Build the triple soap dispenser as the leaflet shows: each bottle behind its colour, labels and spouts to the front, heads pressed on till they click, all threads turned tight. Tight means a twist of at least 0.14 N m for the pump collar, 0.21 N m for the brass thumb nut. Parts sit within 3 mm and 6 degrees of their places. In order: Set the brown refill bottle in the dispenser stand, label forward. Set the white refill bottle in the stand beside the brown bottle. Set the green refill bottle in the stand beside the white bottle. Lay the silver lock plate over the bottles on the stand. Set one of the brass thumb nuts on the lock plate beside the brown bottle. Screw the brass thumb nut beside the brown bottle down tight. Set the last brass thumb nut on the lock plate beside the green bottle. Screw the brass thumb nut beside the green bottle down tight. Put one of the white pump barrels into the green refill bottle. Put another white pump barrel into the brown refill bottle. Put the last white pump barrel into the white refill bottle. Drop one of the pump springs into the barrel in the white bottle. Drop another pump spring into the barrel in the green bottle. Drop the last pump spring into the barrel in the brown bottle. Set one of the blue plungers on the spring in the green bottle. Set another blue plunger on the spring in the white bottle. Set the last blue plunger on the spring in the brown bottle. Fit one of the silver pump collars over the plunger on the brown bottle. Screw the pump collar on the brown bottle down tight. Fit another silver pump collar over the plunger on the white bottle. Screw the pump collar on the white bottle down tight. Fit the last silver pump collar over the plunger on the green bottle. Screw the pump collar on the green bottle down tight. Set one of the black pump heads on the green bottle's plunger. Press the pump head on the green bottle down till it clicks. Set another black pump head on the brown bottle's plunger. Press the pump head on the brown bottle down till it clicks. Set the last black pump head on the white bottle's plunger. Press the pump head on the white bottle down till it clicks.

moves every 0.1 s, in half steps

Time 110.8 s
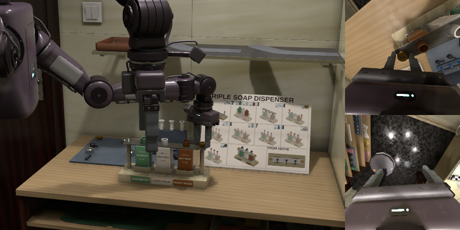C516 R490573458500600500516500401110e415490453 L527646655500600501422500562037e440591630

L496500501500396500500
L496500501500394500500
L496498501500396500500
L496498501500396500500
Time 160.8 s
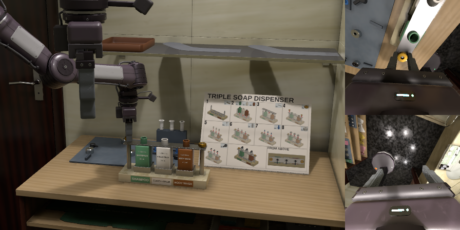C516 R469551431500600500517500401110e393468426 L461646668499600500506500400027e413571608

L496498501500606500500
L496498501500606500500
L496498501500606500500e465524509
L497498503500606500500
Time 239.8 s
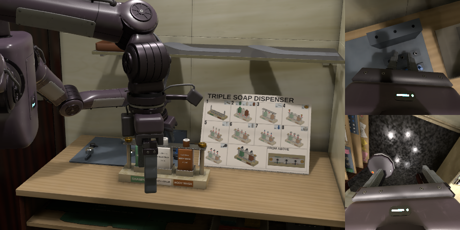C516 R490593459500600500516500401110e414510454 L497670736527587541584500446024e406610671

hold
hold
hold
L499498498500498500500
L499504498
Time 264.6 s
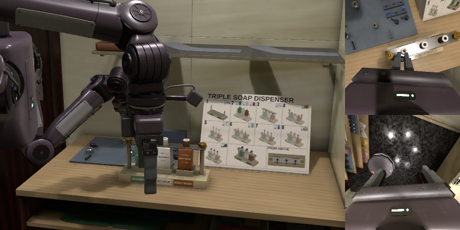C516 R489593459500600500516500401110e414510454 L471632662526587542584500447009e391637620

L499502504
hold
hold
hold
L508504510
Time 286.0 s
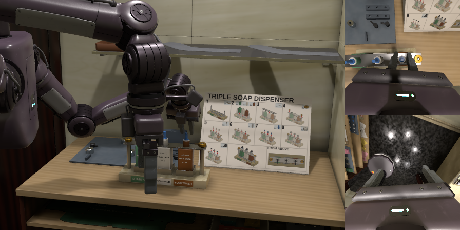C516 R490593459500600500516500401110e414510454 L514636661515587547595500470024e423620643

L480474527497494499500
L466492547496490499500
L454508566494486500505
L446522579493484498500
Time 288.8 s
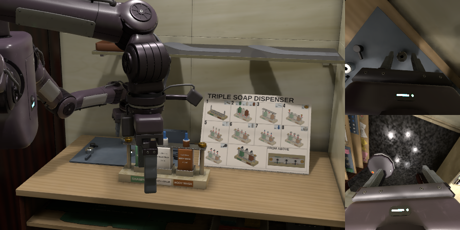C516 R489593459500600500516500401110e414510454 L447670758485594530589500546049e399612671

hold
L499498498
L501496496
hold
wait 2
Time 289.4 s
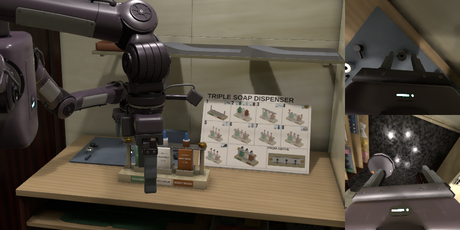C516 R489593459500600500516500401110e414510454 L447670758485594530589500546049e399612671

L497516499
L496532499
L496536501
L496530501
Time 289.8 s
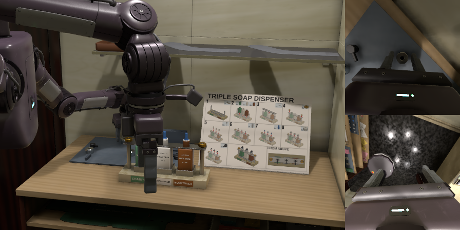C516 R489593459500600500516500401110e414510454 L447677758485594529589500546049e400612671

L497516499
hold
L497498499
L497498499500500500479
hold
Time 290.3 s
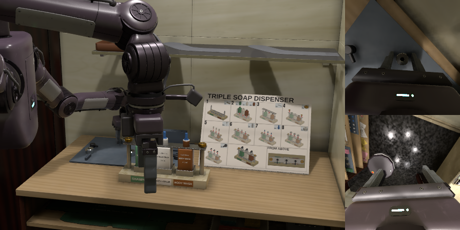C516 R489593459500600500516500401110e414510454 L447679758485594530589500546049e400611672

hold
hold
hold
hold
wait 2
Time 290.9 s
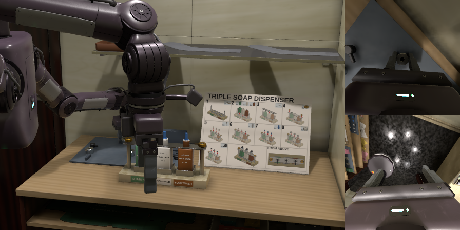C516 R489593459500600500516500401110e414510454 L447679758485594530589500546032e400611672

L502484493
L509470484
L524468468500498500500
L542472451500496500500
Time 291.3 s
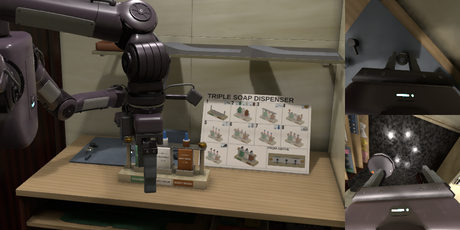C516 R489593459500600500516500401110e414510454 L451673753485594529588500547032e400613670

L553482436500494500500
L561490429500494500500
L564496425500496500500
L564498423500496500500
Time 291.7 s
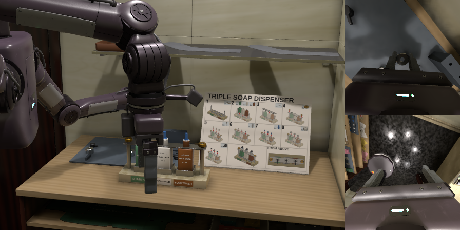C516 R490593459500600500516500401110e414510454 L465672738483594529586500551032e404617664

L562498424500494500500
L562500426500494500500
L565500427499494498500
L564500425
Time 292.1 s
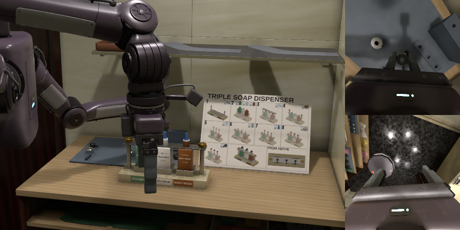C516 R489593459500600500516500401110e414510454 L480672721482594528584499555032e411618660

L564500425500496500500
L562500426500494500500
L562500426500494500500
L562500426500494500500
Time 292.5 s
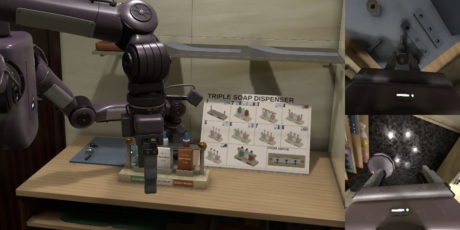C516 R490593459500600500516500401110e414510454 L495672704481594528582500558032e420616655

L557500430499496498500
L552500438499496498500
L542500451
L528498466500498500500
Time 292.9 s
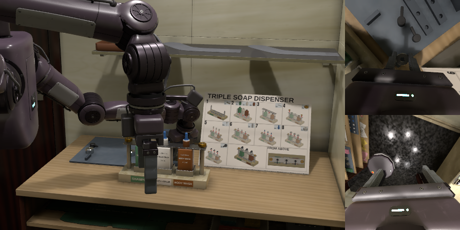C516 R490593459500600500516500401110e414510454 L506673692480594527580499560032e430611649

L511498483
L501498496
hold
hold
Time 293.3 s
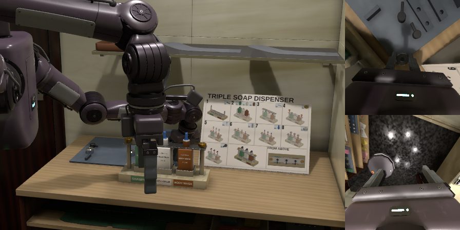C516 R489593459500600500516500401110e414510454 L507672691480594527580499560032e432610648

hold
hold
hold
L496500501
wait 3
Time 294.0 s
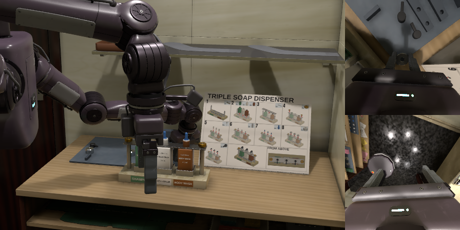C516 R489593459500600500516500401110e414510454 L507673691480594527580499560032e432610648

R498496501 L496494501
R496486501e507488502 L496486501e508482497
R496474501e507474502 L496476499e507468495
R496464501e509464501 L497464499e508456497
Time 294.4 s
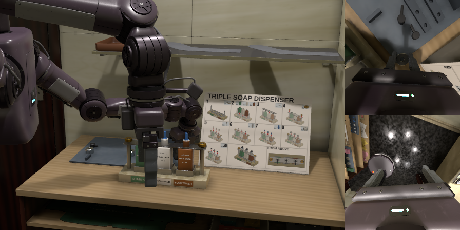C516 R490589459500600500516500401110e414507454 L507669691480594527580500560032e432608648

R496456499e508458504 L496456499e506454500
R498446501e507454506 L496446501e504454501
R498448501e507454506 L496448501e506454500
R496456501e508458504 L497456499e508452499
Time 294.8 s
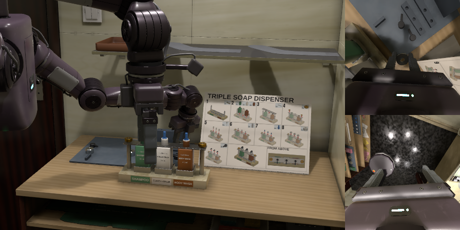C516 R489578459500600500516500401110e414497455 L507658691480594527580499560032e431599648

R496460501e507460502 L497460499e508452499
R498458501e508460504 L497458499e506454500
R498458501e508460504 L496456499e506454500
R496458501e508458504 L496458501e508452497
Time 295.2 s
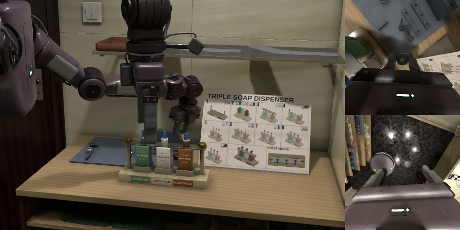C516 R490569459500600500516500401110e414488455 L507648691480594527580499560032e431589648

R496458501e507458502 L496460501e508452499
R496460501e509460501 L497460499e508452499
R496458501e509460501 L496458501e508452499
R496456501e508458504 L496456499e506452500
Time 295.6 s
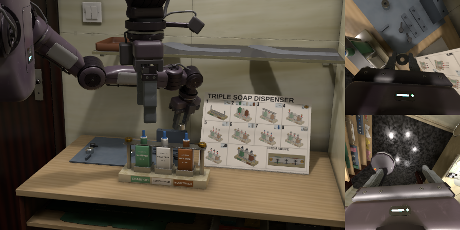C516 R490560459500600500516500401110e414479455 L507639691480594527580500560032e431580648

R498456501e508458504 L497456499e506452500
R496458501e510460503 L496458501e508452497
R496464501e509462501 L496464499e509452497
R497474499e510466498 L497474499e509454497
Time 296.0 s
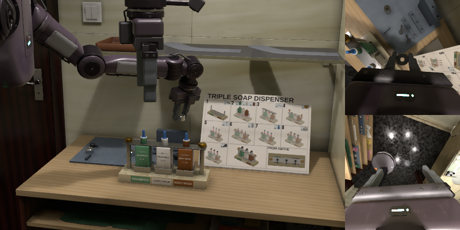C516 R490551459500600500516500401110e414470454 L507631691480594527580500560032e431571648

R497486499 L497486499e510470498
R496496501 Le508488499
L496498501
hold
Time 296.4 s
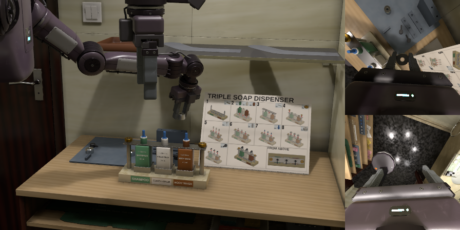C516 R490551459500600500516500401110e414467454 L507630691480594527580499560032e432568648

hold
L497496497
L500496483
L507498466
L512498446
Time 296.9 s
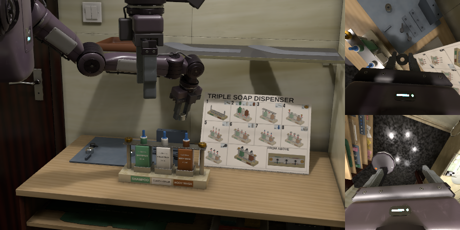C516 R489550459500600500516500401110e414467454 L508630687480594527580500560032e432568647

L515496431
L517498419
L518498417
L519496423
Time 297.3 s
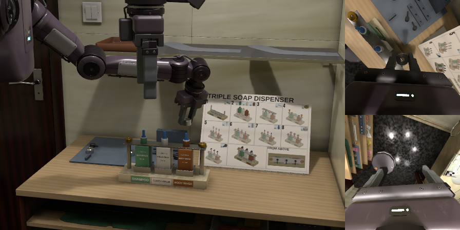C516 R490551459500600500516500401110e414467454 L513630670480594528580499560032e434570640

L515496431
L512498446
L508498465
L502498482
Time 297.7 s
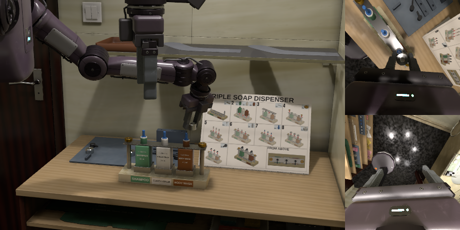C516 R490551459500600500516500401110e414467454 L516630657480594528580499560032e437569635

hold
hold
hold
hold
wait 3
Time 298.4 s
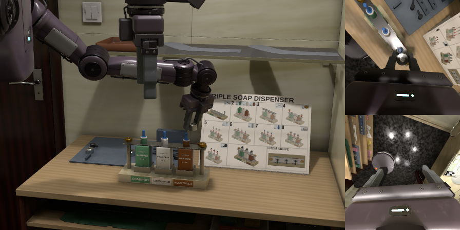C516 R490551459500600500516500401110e414467454 L516630657480594527580499560032e437569634

L495498504
hold
hold
hold
L486506507
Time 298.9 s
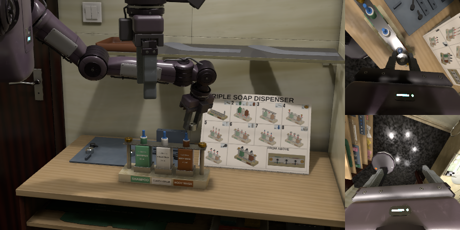C516 R490551459500600500516500401110e414467454 L516630657480594527580499560032e437569635

L475514513498500501500
L474520516
L479524512
L488524507
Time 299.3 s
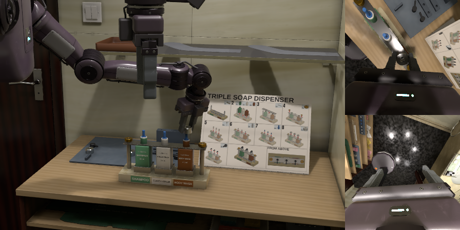C516 R489550459500600500516500401110e414467454 L512635659480594527580500560032e433572636

L494522502
L498518501
L498516501499502498500
L496510501499514498500
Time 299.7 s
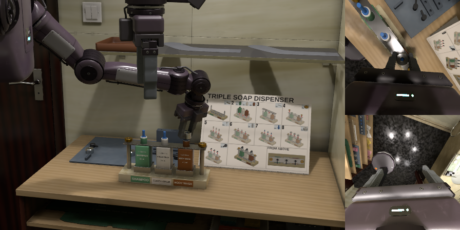C516 R490551459500600500516500401110e414467454 L512639660480594527580500560032e433572635

L497508503500530500500
L499506504500536500500
L499506503500536500500
L499504503499536498500
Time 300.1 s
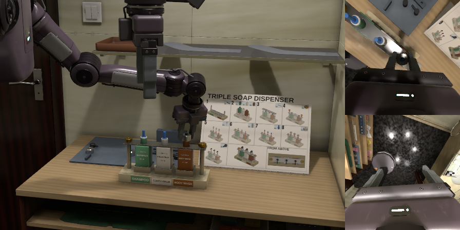C516 R489550459500600500516500401110e414467454 L512641660487594531593500538032e429575637

L498504501498532501500
L498504501500520500500
hold
hold
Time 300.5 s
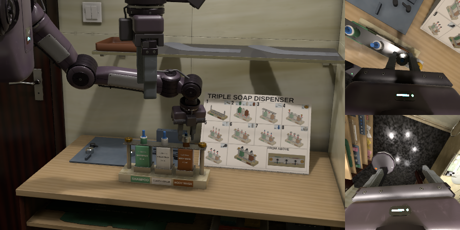C516 R490551459500600500516500401110e414467454 L512642660492594532597500522032e426577638

L496500501500500500510
hold
hold
hold
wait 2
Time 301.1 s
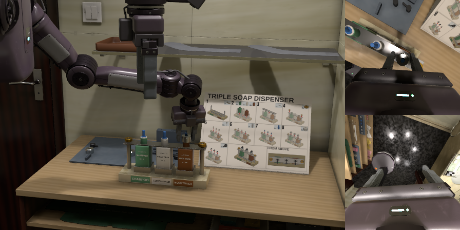C516 R490551459500600500516500401110e414467454 L512642660492594532597500522042e426577638

L498496501497500499500
L497498499493500498500
L497500499486500497500
L497500497479500495500
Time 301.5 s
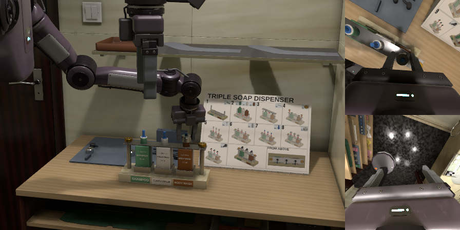C516 R490551459500600500516500401110e414467454 L512642660494596527597500523042e426578638

L498500494474500493500
L499500496472500493500
L499498496472500493500
L499498496478500493500
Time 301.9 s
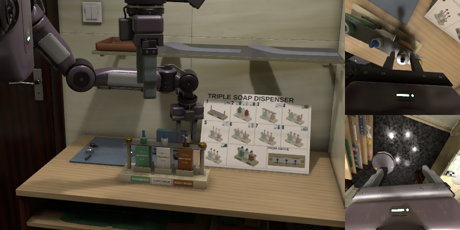C516 R490550459500600500516500401110e414467454 L513642659498600509597500523042e425579634

L499498496485492495500
L497498499493456498500
L496498501498418501500
L498500501500404500500
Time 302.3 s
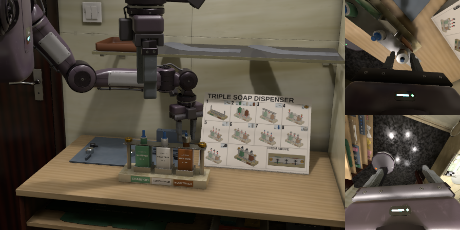C516 R490550459500600500516500401110e414467454 L513642658500600500585500553042e426580632

L498500501500400500500
L496498501500400500500
L496498501500402500500
L496498501500402500500e523488487
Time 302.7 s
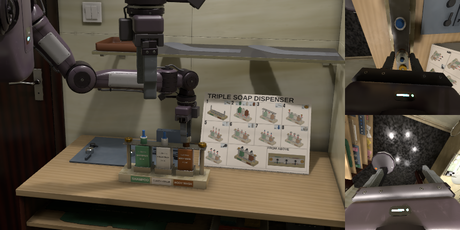C516 R490551459500600500516500401110e414467454 L513642658501600500523500597042e427579629

L497498503500400500500
L498498501502400499500
L498500501501402502500
L497498503500402500500
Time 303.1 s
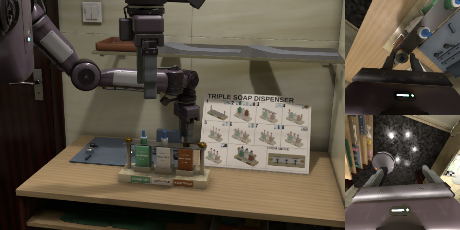C516 R490551459500600500516500401110e414468454 L513642658500600501448500586042e432576626

L496498501500400500500
L496498499500400500500
L496496501500402500500
L496498501500402500500
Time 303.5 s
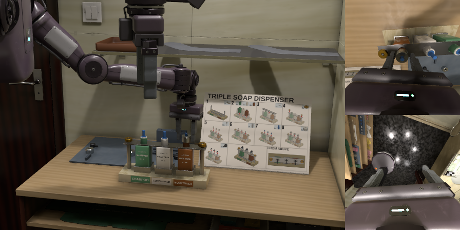C516 R490550459500600500516500401110e414468454 L513642658500600501403500525042e437571624

L496498501500400500500
L496498501500400500500
L496498501500408500500
L496498501500444500500
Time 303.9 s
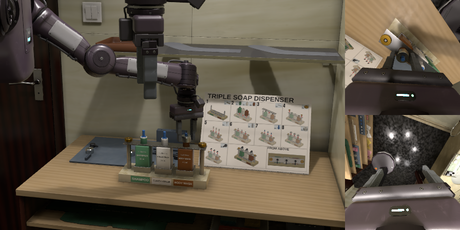C516 R490551459500600500516500401110e414468454 L513642658500600500412500452042e443565622

hold
hold
L496498501500500500486
hold
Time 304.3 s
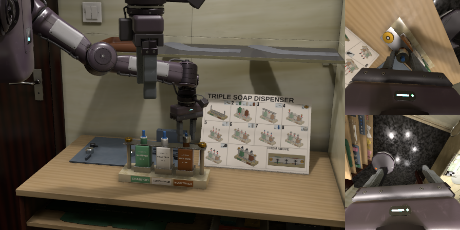C516 R490550459500600500516500401110e414468454 L513642658499600500417500445042e443564622

hold
L496498501500502500500
hold
hold
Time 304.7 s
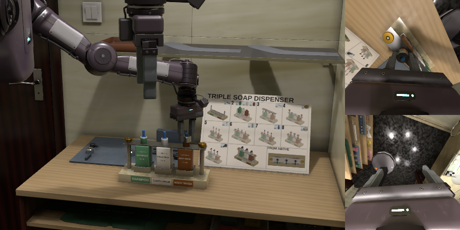C516 R490551459500600500516500401110e414468454 L513642658499600500416500445032e443564622

L496498501500508500500
L496498501500546500500
L496498501500586500500
L494498502500604500500
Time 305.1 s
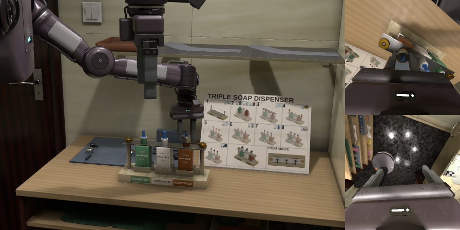C516 R490551459500600500516500401110e414468454 L513642658500600501401500487032e441566622

L494498502500606500500
L494498502500606500500
L494498502500608500500
L494498502500608500500
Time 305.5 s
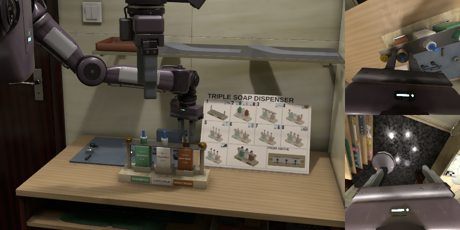C516 R490551459500600500516500401110e414468454 L513642658501600501424500565032e435573624

L494498502501606502500
L494498502501606502500
L492498503500606500500
L492498503500606500500
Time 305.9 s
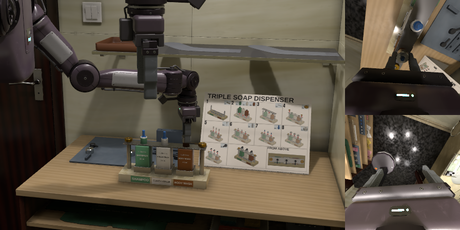C516 R490551459499600500516500401110e414468454 L513642658501600500496500600032e429578627

L493498505500608500500
L493498505500608500500
L493498505500606500500
L493498505500606500500
